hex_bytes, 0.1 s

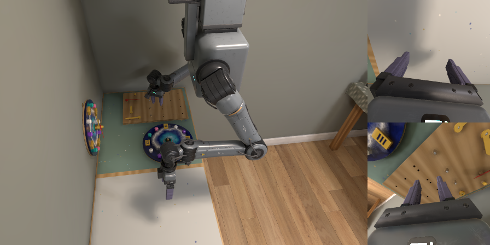R -137 1124 1289, 3 99 12, -94 -1 33, 41. L -47 1062 638, -6 98 -19, 22 -18 -96, 94. Base. Camera 1233, 2 71 70, 100 -3 0

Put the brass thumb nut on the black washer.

7248E38287FE8248038F3800800800800800800000800800800
